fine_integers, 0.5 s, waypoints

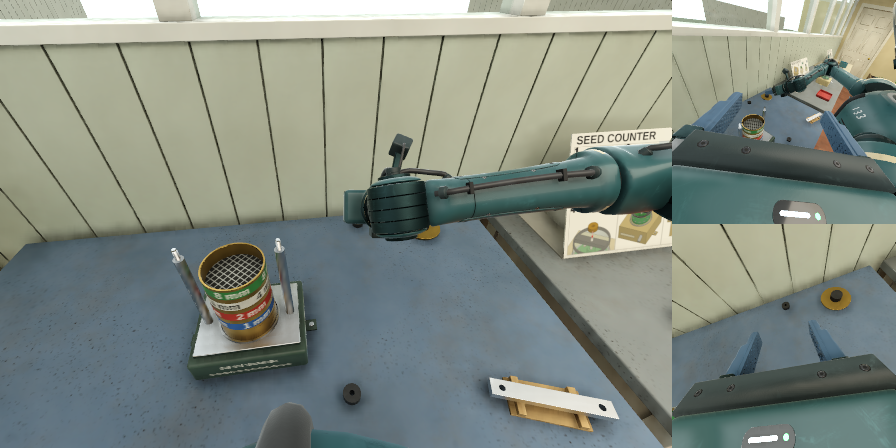R 527 -137 227, 80 -11 -60, -14 -99 -1, 66. L 239 271 491, 50 -85 -16, -86 -50 -3, 110. Base. Head -8 40. Camera 113 -12 546, 76 -11 -64, -14 -99 0
52659,-13694,22719,27509,-1962,13855,6620,23868,27062,49122,17264,-10286,14985,11000,0,0,0,-1386,6995

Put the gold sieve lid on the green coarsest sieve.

61449,-26472,12166,26934,-3324,13632,6620,23881,27079,49114,17270,-10285,14984,11000,1,0,0,-1383,6994
